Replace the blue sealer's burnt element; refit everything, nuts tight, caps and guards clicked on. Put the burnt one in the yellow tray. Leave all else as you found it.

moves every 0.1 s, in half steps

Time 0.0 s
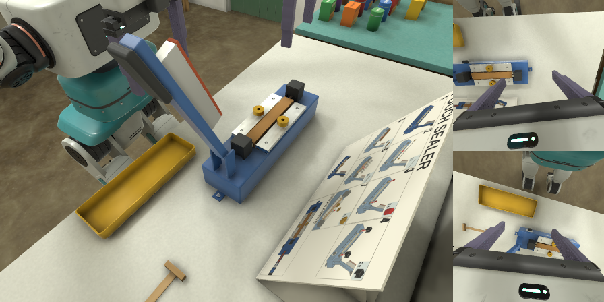C548 R461580370500600500552500585128e403525325 L538589422500600500552500585128e507534490

hold
hold
L496502495497500501500
L492506486494500503500
L487512479492500507500
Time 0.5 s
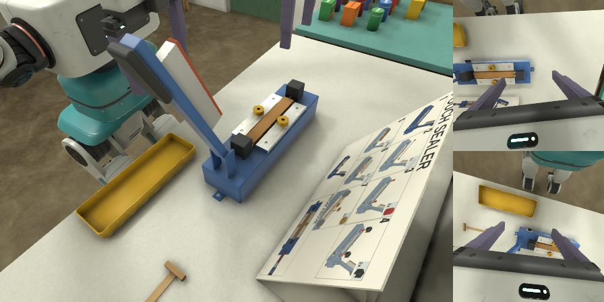C548 R461580370500600500552500585128e403525325 L537590420498600497552504585128e508535490

L480514470487498511500e502504504
L473514462481498512500e502504505
L467514454479498513500e503508506
L462516446476496518500e507514508
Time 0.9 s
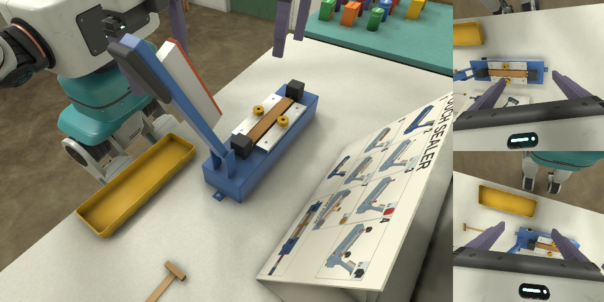C548 R461580370500600500552500585128e403525325 L530594411489598483550521584128e508537491

L456512440474492522500e507516508
L451508436470490524500e507518511
L447500431467488530500e507518513
L446490428465484533500e507520516
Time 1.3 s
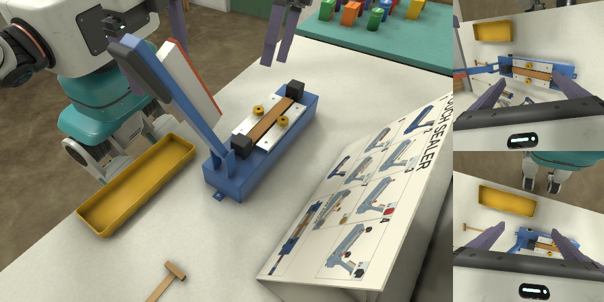C548 R461580370500600500552500585128e403525325 L519595396472587459535549580128e510540493

L448484425465478538500e507522516
L453472425464474539500e507522516
L461464427465470545500e508528518
L475456431465464549500e507528520
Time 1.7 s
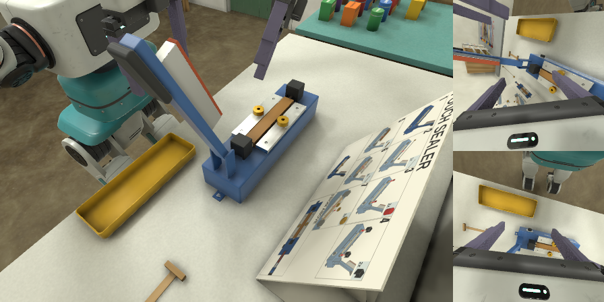C548 R461580370500600500552500585128e403525325 L510588380460561432499574567128e511545496

L490454437468458553500e506528522
L509454443472454558500e505530524
L529460452477450561500e504530521
L548474463481446563500e503530523
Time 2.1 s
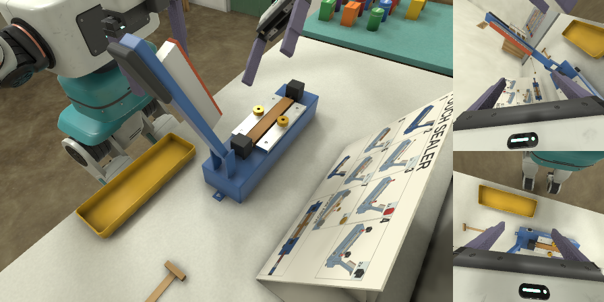C548 R461580370500600500552500585128e403525325 L512580369467533411452575545128e512551501

L564484476486442566500e502528524
L572484486489442568500e502528522
L570468494488442567500
L565450502485444567500
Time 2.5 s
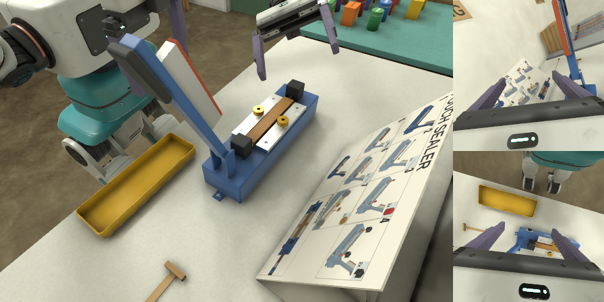C548 R462580370500600500552500585128e403525325 L529573366503512401406534502128e513556505

L563444515480448567500
L563450526478448568500e498522520
L562460540477448570500e496516519
L557462550473450572500e496516519
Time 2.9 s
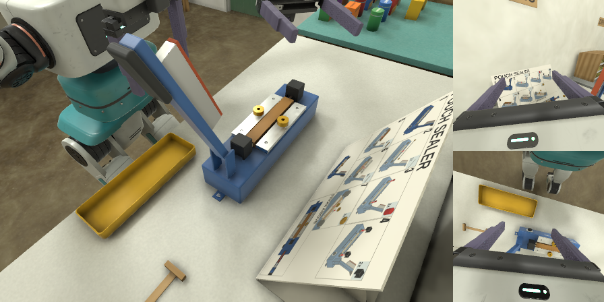C548 R461580370500600500552500585128e403525325 L540564371533506406407486466128e512560510

L547464559467452575500e497514514
L537474560464454581500e497506510
L524512548472458585500e499492497
L506560526488466583500e504482481
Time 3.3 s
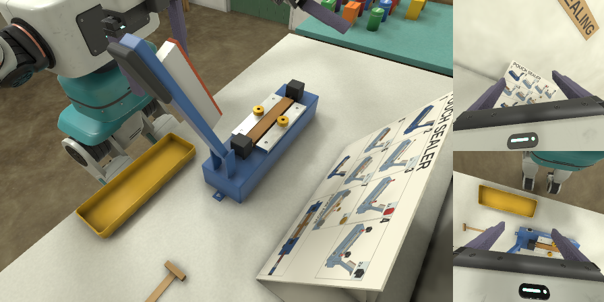C548 R461580370500600500552500585128e403525325 L549562384559518422457425450128e511561512

L488586514501472576500e505474475
L475594516507474573500e503470474
L465590522512474569500e502470476
L454584529515474563500e499470477
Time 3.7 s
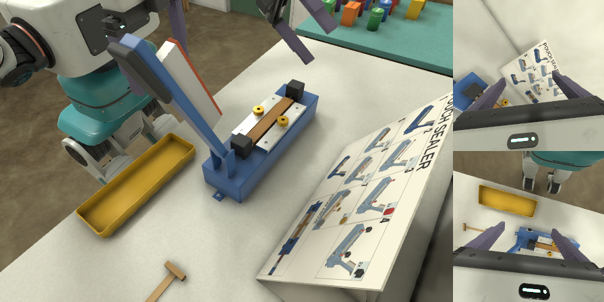C548 R461580370500600500552500585128e403524325 L542582388554554436513419443128e512555507

L445578536518472558500e498470478
L441568540518472554500e497472480
L436560544520472550500e496470482
L435550546523474545500e496472479
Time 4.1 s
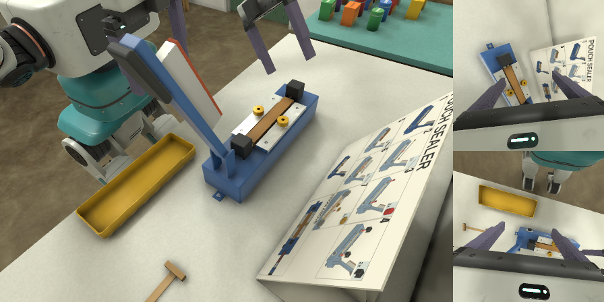C548 R461580370500600500552500585128e403524325 L530596396541578453551438441128e511549502

L434540548523476541500e495474481
L434532548523476536500e495476484
L436524549522478533500e494476485
L439518546523480529500e494478485
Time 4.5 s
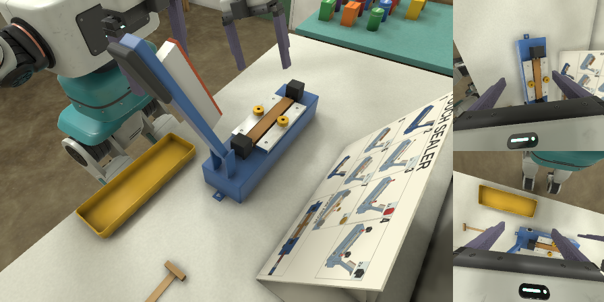C548 R461580370500600500552500585128e403524325 L514604408521595476578469445128e510544499

L446512543522482526500e494482485
L451506539519484522500e495484488
L457502535519486520500e496486491
L462500531516488516500e496486491
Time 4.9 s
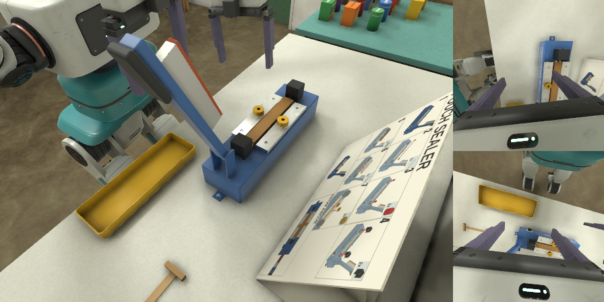C548 R461580370500600500552500585128e403524325 L504605416507599492587490452128e509540497

L467498525514490512500e496490491
L475496520511492509500e497492494
L482498515508494507500e498494496
L490498510504496505500e498496499
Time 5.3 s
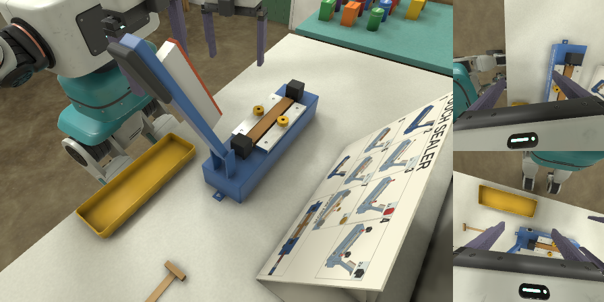C548 R461580370500600500552500585128e403524325 L498604420501600499590499457128e508538496

L494500506
L499500502502500501500
L500500500
hold
hold
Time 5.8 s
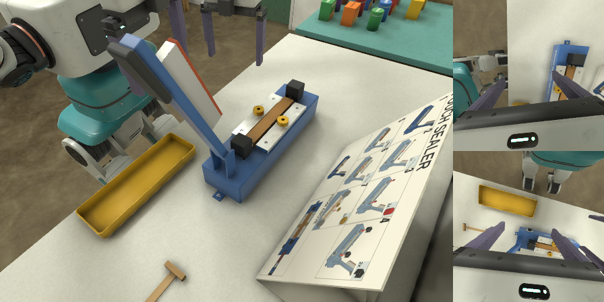C548 R461580370500600500552500585128e403524325 L498604421500600500590500457128e508538495

B500500496
B502500483
B504500465
R499500497 L500500496 B505500452
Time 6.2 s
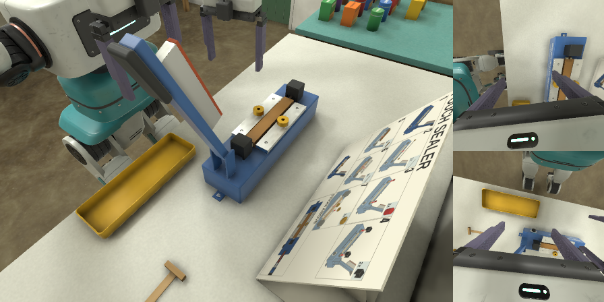C548 R457580365500600500558500581128e397524325 L497604413500600500587500451128e512538489

B504500449
R498500499 B504500456
B503500471
B501500489
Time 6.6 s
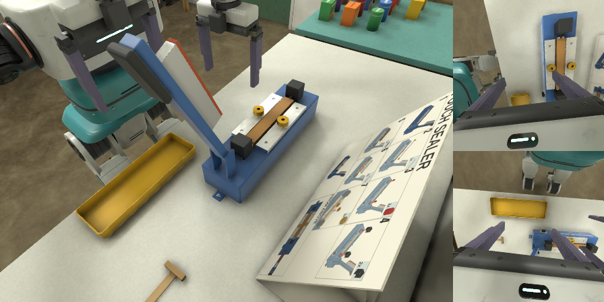C548 R450580358500600500567500574128e383525325 L495604400500600500581500441128e519538472

R503500502 L501500503
hold
R500500500
hold
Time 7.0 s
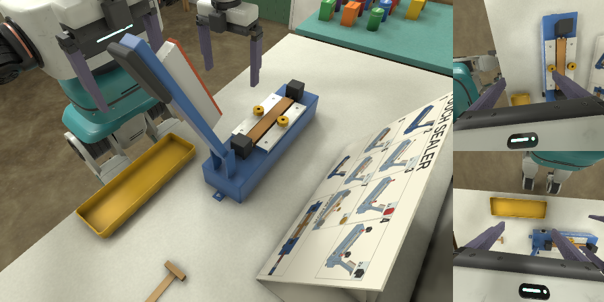C548 R450580358500600500567500574128e384525325 L495604401500600500581500441128e519538472

hold
hold
R503508502500512500500 L504502498500510500500
R508520502500528500460 L507504495500524500460
R514536503500550500460 L512508491500544500460
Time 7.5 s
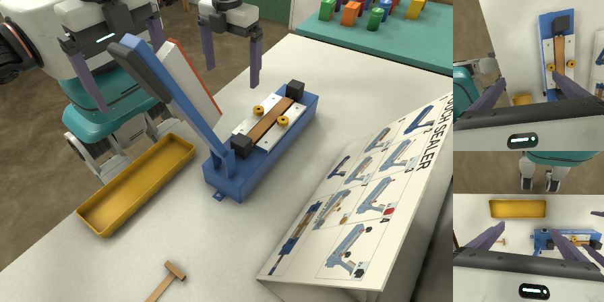C548 R451582359500600500574500567128e384525325 L496604401500600500575500434128e519539472

R519548506500568500460e510492510 L518512485500562500460
R521556507500580500500e514488515 L521514482500574500500
R523558508500586500500e517490514 L521514482500580500460
R523560508501588498460e522490515 L522514481500582500460e507518488
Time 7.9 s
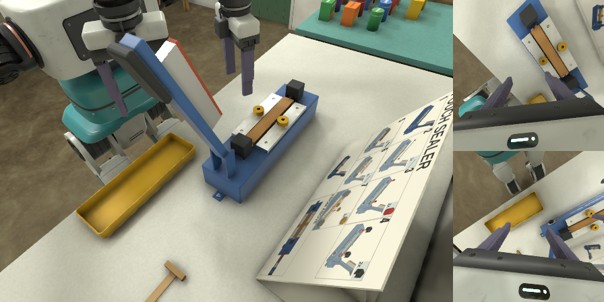C548 R455594360499600500599501514088e388523328 L500607397500600500531500405088e521544469

R523560508501586498460e523490516 L524516482500582500460e507518488
R523556508500582500460e527492517 L524516482498582499460e507520488
R521552507500576500460e528494520 L521516482498582499464e505520487
R516538504499558497460 L521514482500582500500e505520487
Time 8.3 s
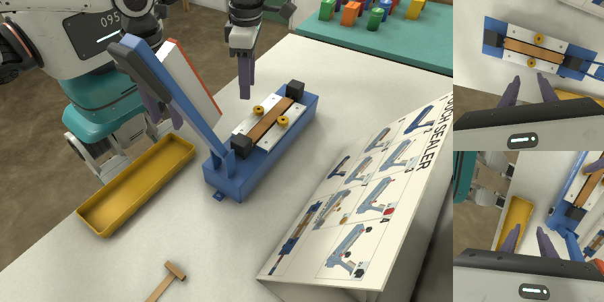C548 R460605362499600500591501459045e394521332 L505610394500600500476500403047e523548466

R510522503499536497463 L524514482500582500500e505520487
R503510502500518500500 L521514482498578499500e504518489
L521512484498570499500e503516490
L513510489500550500500e502512492
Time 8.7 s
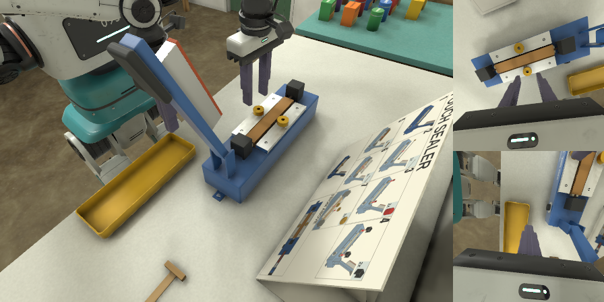C548 R461610362500600500579500438000e396520334 L510614389500600500421500438043e524552463

L508506493500532500500e500504496
L505502496500516500500
hold
hold
